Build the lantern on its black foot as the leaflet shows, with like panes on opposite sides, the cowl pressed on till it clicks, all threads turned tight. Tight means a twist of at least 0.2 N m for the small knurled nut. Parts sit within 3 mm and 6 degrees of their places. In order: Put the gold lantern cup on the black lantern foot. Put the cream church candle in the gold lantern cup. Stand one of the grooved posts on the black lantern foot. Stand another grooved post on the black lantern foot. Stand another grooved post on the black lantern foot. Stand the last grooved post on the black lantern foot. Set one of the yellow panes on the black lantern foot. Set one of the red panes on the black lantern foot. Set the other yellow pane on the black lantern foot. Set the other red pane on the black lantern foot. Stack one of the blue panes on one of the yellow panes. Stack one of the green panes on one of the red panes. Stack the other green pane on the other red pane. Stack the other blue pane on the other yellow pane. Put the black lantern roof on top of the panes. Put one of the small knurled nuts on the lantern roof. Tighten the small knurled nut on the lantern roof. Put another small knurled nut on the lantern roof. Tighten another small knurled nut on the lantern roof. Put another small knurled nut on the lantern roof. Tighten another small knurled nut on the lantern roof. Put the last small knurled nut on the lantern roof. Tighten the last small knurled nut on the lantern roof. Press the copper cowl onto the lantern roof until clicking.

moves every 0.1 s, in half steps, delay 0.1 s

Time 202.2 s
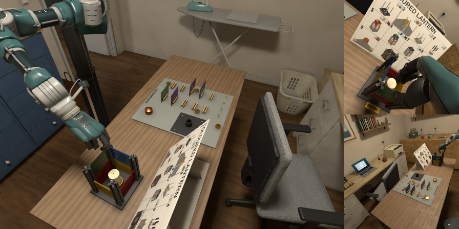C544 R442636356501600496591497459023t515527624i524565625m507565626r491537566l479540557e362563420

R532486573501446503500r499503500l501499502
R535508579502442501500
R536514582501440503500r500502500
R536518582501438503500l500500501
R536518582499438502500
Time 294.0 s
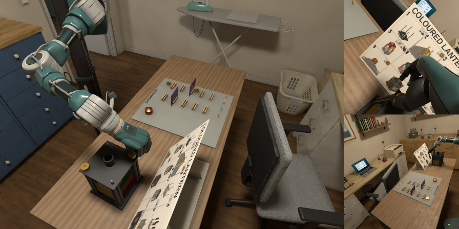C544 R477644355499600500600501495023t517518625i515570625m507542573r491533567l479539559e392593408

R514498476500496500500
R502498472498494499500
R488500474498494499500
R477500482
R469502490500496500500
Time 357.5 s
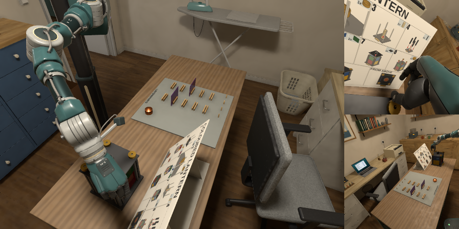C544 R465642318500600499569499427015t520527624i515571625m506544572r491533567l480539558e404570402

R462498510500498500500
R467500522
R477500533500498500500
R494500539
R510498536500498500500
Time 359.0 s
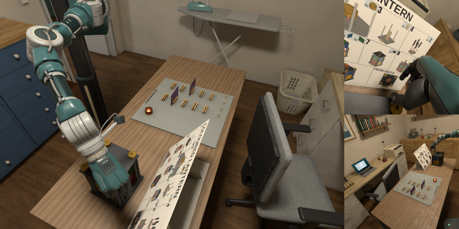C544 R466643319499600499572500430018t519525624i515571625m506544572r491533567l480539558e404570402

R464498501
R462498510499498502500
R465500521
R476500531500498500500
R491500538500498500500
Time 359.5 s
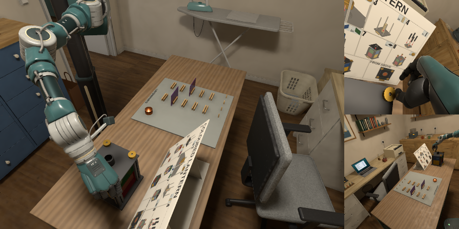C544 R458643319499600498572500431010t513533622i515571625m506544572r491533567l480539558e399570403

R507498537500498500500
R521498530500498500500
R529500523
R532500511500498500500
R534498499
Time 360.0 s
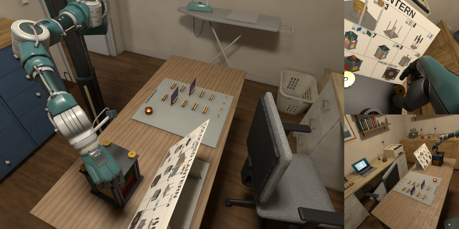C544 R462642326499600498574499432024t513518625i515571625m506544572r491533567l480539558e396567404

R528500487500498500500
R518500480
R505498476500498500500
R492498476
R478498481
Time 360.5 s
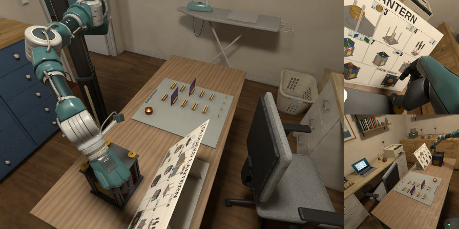C544 R467643321499600499575500434020t519522625i515571625m506544572r491533567l480539558e403570403

R470498488498498499500
R465498499
R463498509499498502500
R465500521
R475500530500498500500
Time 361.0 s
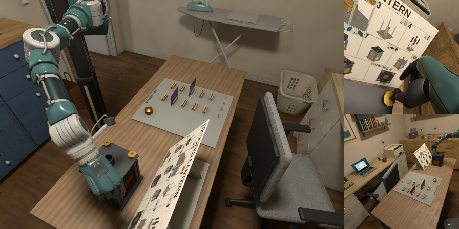C544 R461642318499600498575499434009t515533622i515571625m506544572r491533567l480539558e401572403

R491498538
R506498538500498500500
R520498532
R529500523502498501500
R532500511
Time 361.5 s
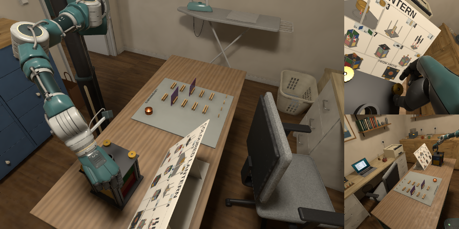C544 R459642325499600498576499435022t511521624i515571625m506544572r491533567l480539558e394568404

R533500500
R528500489500498500500
R518498480
R505498476498498499500
R494498475
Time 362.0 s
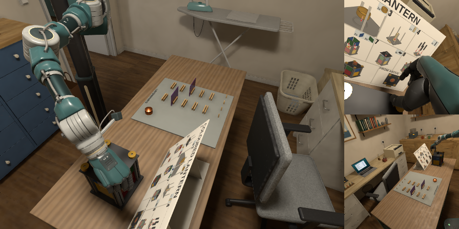C544 R467643323499600499577500437022t518520625i515571625m506544572r491533567l480539558e401570403

R481498480
R471498486500498500500
R465498499
R463498509
R466498519499498502500
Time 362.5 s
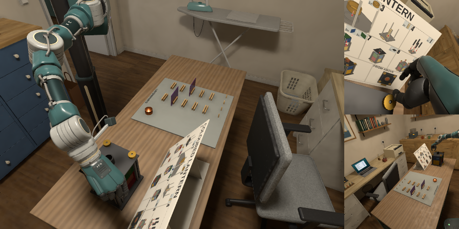C544 R463643318500600499578500437011t517531623i515571625m506544572r491533567l480539558e404573402

R475500530
R489500537500498500500
R500500538500498500500
R501500531
R495500520
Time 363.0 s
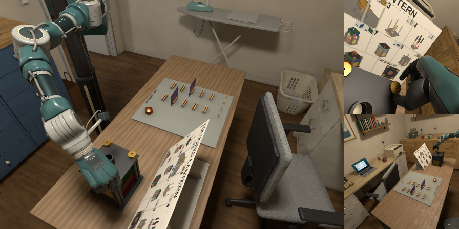C544 R458643324499600498579500439019t513523624i515571625m506544572r491533567l480539558e394570404

R491500509
hold
hold
hold
R504498502
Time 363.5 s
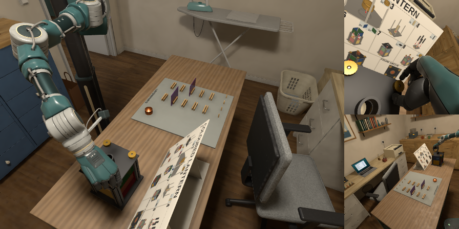C544 R457643326499600499579500439019t515523624i515571625m506544572r491533567l480539558e392569405

R506498501500502500500
R509498500
R511496501
R519498507
R527498513
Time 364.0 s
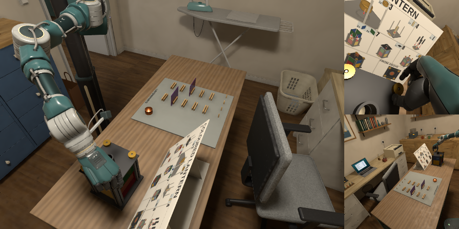C544 R459643325499600499578500438022t514521625i515571625m506544572r491533567l480539558e394569404

R533498509
R533498500
R528498487
R518500477500498500500
R502500472
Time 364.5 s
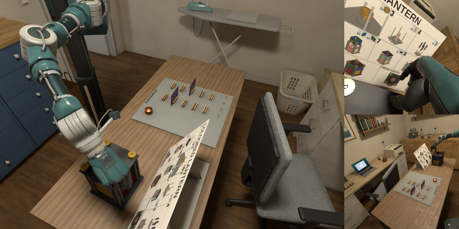C544 R466643324499600499579500438025t518517625i515571625m506544572r491533567l480539558e400570403

R491498473
R492498476
R496498480
R484496488
R459496498
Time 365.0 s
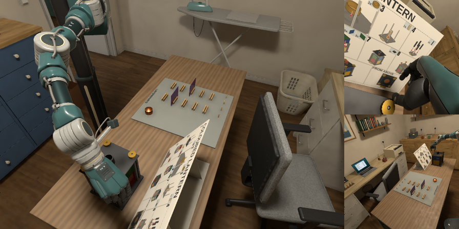C544 R465643316499600499579500439019t515524624i515571625m506544572r491533567l480539558e409575402

R445498518
R451496538
R477496553
R503500555
R511502536
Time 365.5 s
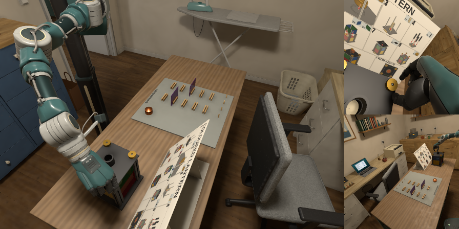C544 R456643323499600499579500439019t515523624i515571625m506544572r491533567l480539558e395571404

hold
hold
R500498504
hold
hold
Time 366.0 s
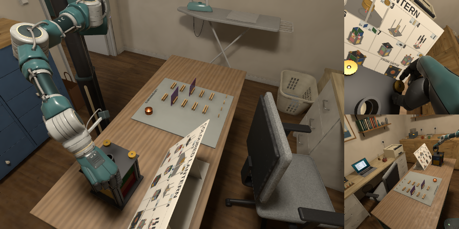C544 R457643326499600499579500439019t515523624i515571625m506544572r491533567l480539558e393569404

hold
hold
R501498503498498499500t500505500i500496500m500500502r499507499l499500502
hold
R500496504500498500500
Rt500504500i500496500m500500501
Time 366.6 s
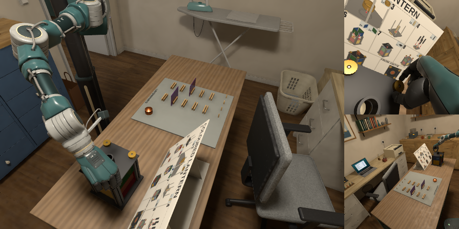C544 R457643326500600498580499439014t515527624i515568625m506544573r490539566l479539559e392569405

Rt500504500i500496500
Rt500499500i500496500
Rt500504499i500497499r500500499
Rt501512497i501490497m500500498r500500497l501500498
Rt502520494i503483495m500500497
R500498504500502500500t502520493i503482494r500500497l501500497
R500498504500510500500t502521493i503482494m500500497r500500497e513492495
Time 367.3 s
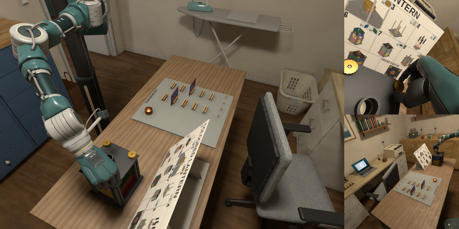C544 R457643326499600499580500440009t515530624i516564625m506544572r490540564l479539558e392569404

R502498505500520500500m500500497r500500497l501500498e515478496
R502498505500530500500m500500497r500500497l500500498
R501498503500540500500m500500497r500500497l500500498
R501498503499548502500e536452499
R501496503499550502500t505520494m500500497r500501497l500501498
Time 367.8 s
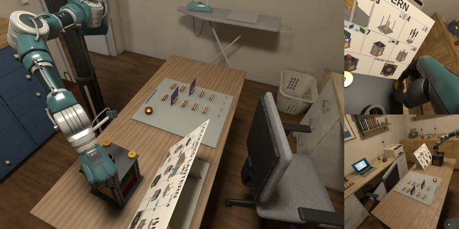C544 R457643326500600499562499422009t513530624i517564625m507544568r490540560l479540554e395561405

R501498503498546499500
R501498503499538497500t507520494m500500497l500501498
R500498504501524498500
R500498504500510500500m500501498r500501499l500501498
hold
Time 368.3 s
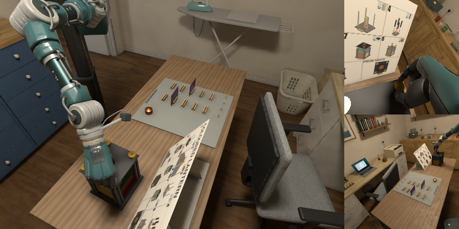C544 R458642326500600498535499406009t512530624i517564625m507544564r490541557l478541552e404550405

Rt508521493
Rt509521493r499501499
hold
hold
R498496504
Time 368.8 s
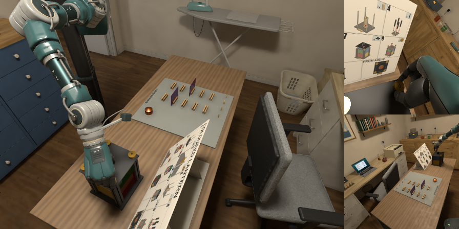C544 R458642326500600498535498406010t512530624i517564625m507545563r490542556l478542551e404550405

hold
Rt509521493r500501500
hold
hold
R500496504500512500500t510526491i502478492
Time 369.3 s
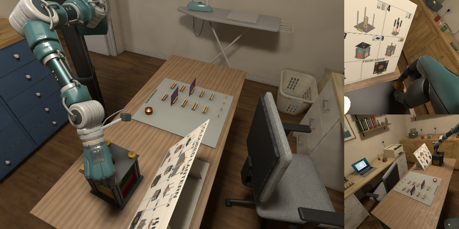C544 R458642326500600498535499406010t513530624i517564625m507545563r490543556l478542551e404550405

R500498504500520500500t511538482i505467484l500500501
R502498505500524500500t511543478i507462480
R500496504500526500500t512544477i508462479
R500496504500526500500l501500500
R500496504500524500500
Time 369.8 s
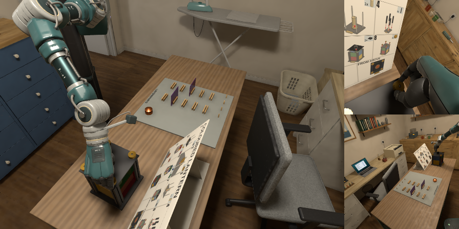C544 R458642326500600499518499402009t513530624i515564625m507545563r490543556l478542551e407549405

R500498504500524500500
R498498504500526500500
R498496504500526500500
R498496504500524500500
hold
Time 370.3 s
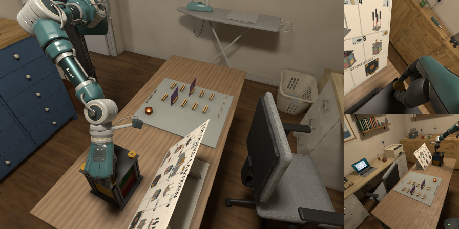C544 R458642326500600499497499400009t511531624i516564625m507545563r490543556l478542551e410549405

R498496504499506502500
Rt516543476
hold
Rt513534485i505470486
Rt505512497i501489497
R498494504t500499500i499500500
Rt500499500i499501500
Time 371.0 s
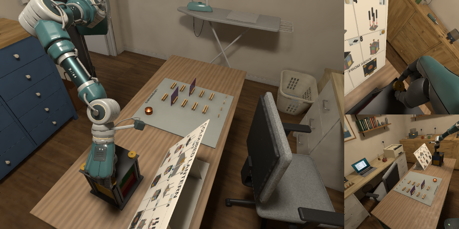C544 R458642326499600499493499400009t511531624i517564625m507545563r490543556l478542551e411550405

R498492504t500498500i499501500
R497486505t501498500i500502500
R497476505t501494500i500505500m500500502r500499501l500499501
R500464504t503490500i500510500m500499505r500498504l500498504
R501454503t503492500i500508500m500500506r500499503l500499503
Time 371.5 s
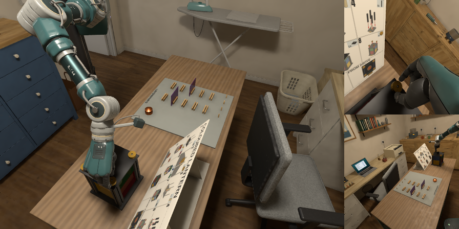C544 R458639326499600499492499400015t511526624i515568625m507545563r490543556l478541551e410548405

R501458503t503496500i500503500m500500506r500499507l501499506
R500470504m500500506r500499505
Rr500499505l501499504
Rt501500500m500499503r500500502l500500502
Rr500500502
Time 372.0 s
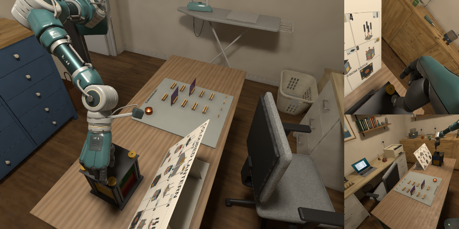C544 R458631326499600499492499400025t514519624i515574626m507544573r490540564l479539558e408545406

R499498502l500500501
hold
hold
Rt500497501i500505501m499500505
Rt500488502i502515502m498505523
Rt500477500i504522500m498528544
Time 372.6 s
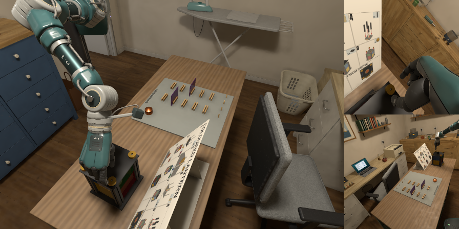C544 R458631326499600499492499400028t515517625i515577626m506543577r490540566l478539560e408545406

Rt500474498i506525498m500552545
Rt500480497i504515497m504553528
Ri504509498m501539508
Rm501519500
hold
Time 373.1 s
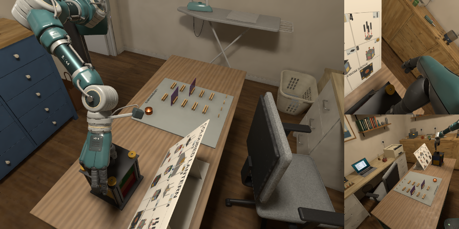C544 R458631326499600499492499400096t515488623i523605624m507601625r490540566l478539560e408545406

Rm499503500
hold
hold
R499486506t500505501i500497501m500499500
R501476512500496500500t500511501i500490501m500493500
R504480538500484500500t500513501i500485501m500488500
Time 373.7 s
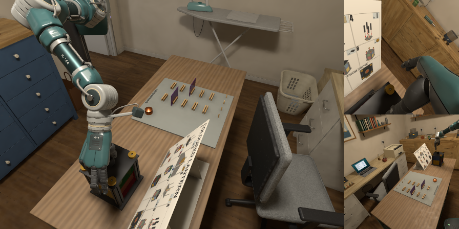C544 R458629326499600499492499400096t515490624i523604625m506606625r490540566l478539560e407544406

R506492570498470499500t500513500i500487500m500488500
R510506600500456500500t500511500i500489500m500488500
R512514614500448500500t500506500i500495500m500489500
R514522620500446500500t500504500i500496500m500495500
R514524622503446499500i501500500m500499500
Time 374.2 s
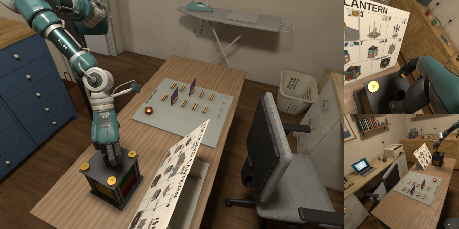C544 R461630348499600498527498404064t515507624i523586625m506587625r490540566l478539560e399534412

R514522622503446499500t500507500i500498500m500499500r500500499l501500499
R515522621502446501500t500501500i500499500m500498500r501500500l501500500
R515522621502446501500t500505500i500497500m500497500r500500499
R514522620502446501500t500497500i501500500r500500501
R514522620500446500500i500501500
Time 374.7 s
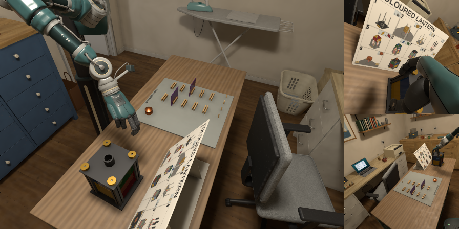C544 R465636380500600498570499429058t515512624i524584625m506585625r490540566l479539560e389532416

R515524621500446500500i500501500
R515524621502446501500
R514522620502444501500
R514522620502444501500
R514524620502446501500
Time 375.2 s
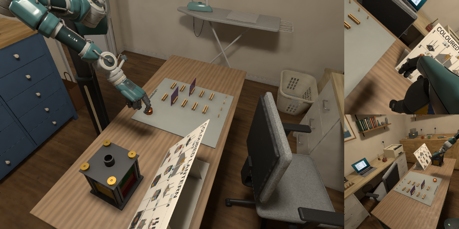C544 R469642411500600498596500472061t515509624i524585625m506585625r490540567l479539560e386536415

R514528618502448501500
R513532611500450500500
R511544596500456500500
R510554580503464499500
R508564562503474499500
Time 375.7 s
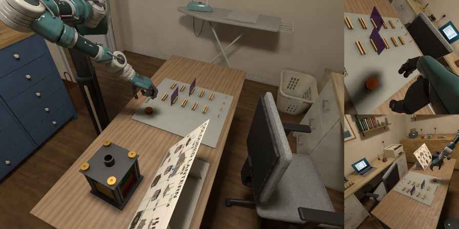C544 R473654442500600499598501520061t515509624i524585625m506585625r490540567l479539560e398549406

R506570543500482500500
R503570526500488500500
R501564516500494500500
R500550509
R500534504
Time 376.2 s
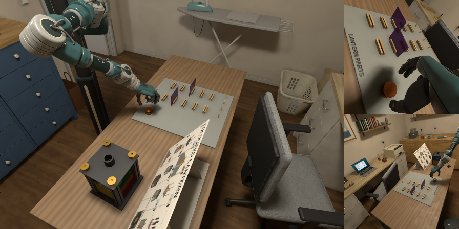C544 R474670448499600499595501530061t515509624i524585625m506585625r490540567l479539560e406563403

R499516502
hold
R499500502
hold
R499500502t500503500i500497500m500497500
R496506503t500505500i500495500m500495500
R496514503t500505500i500495500
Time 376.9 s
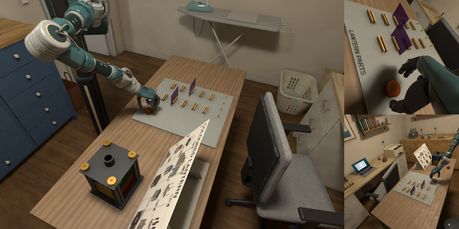C544 R474673448500600499595501530060t515509624i524584625m506584625r490540567l479539560e408566402

R499522502t500505500i500495500m500495500
R499528502t500504500i500495500m500495500
R499526502t500504500i500495500m500495500
R499518502t500504500i500495500m500495500
R499510502t500504500i500495500m500495500
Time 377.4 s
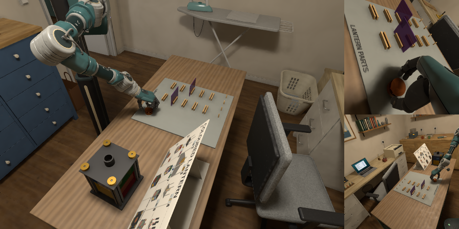C544 R473679448499600499595501530045t515516624i524576625m506576625r490540567l479539560e412570402

Rt500504500i500495500m500498500
Rt500504500i500495500m500501500
Rt500499500i500497500e504494502
Rt501512498i499494499m500493498r500500498l500500499
Rt502525493i498488497m500486496r500500497l500500497
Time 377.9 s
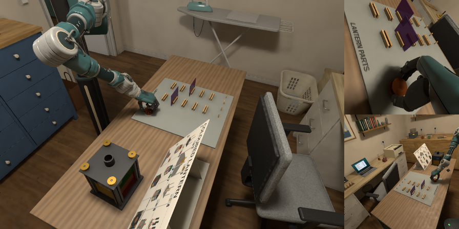C544 R473681448499600499595501530038t515519625i524571626m506574625r490540567l479539560e413570402

Rt503527492i498487496
Rt502524494i499489497r500500497
Rt502524494i499488497m500487497r500500497l501500497
Rm500487496
Rr500500497
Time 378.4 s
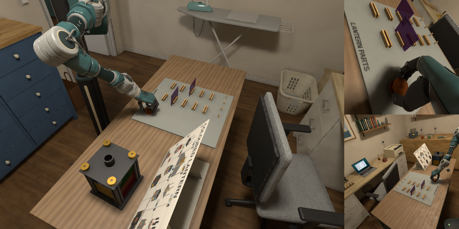C544 R473681448499600498595501530032t515523624i524569625m506571625r490540562l479539556e414570402

Rt502524493r500500497l500500498
hold
R500500500r500501497l500501498
hold
hold
Rr499501499l500501499
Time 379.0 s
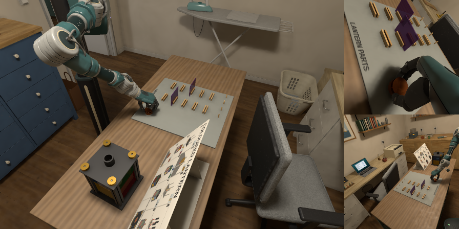C544 R473681448499600498595501530032t515522624i524568625m506571625r490541557l479540552e414570402

hold
Rr500498504
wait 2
Rr500497503
Rr500497503
hold
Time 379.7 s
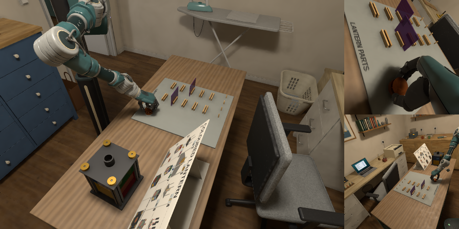C544 R473681448499600498595501530032t515522624i524568625m506571625r490537562l479541552e414570402

hold
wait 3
R497486501
R496470498500502500500
R495448487500508500500
R491432467500516500500e449442509
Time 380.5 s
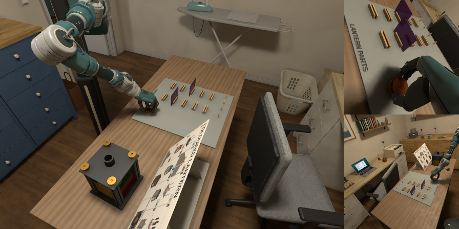C544 R473678448499600499596501529032t515522624i524568625m506571625r491536564l479541552e411568402

R486432438500532500500e433436514
R481440411500546500500e423440521
R479444397501552498500e425444526
R477446391500554500500e440444529
R477446391498554499500e455446529
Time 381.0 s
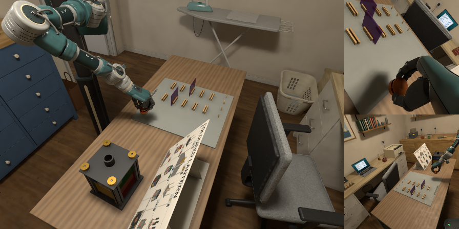C544 R469661429500600499600500497032t515522624i524568625m506571625r491536564l479541552e394553406

R479448392498554499500e466448528
R479448392499556502500e479450525
R479448392499556502500e493452523
R479448392500554500500e506450520
R479448392500554500500
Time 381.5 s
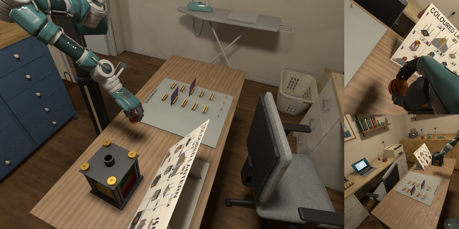C544 R463647399499600499586500449032t515522624i524568625m506571625r491536564l479541552e385539414

R479446392497556501500
R479448392497556501500
R479448392500556500500
R479448392500554500500
R479448392499554502500
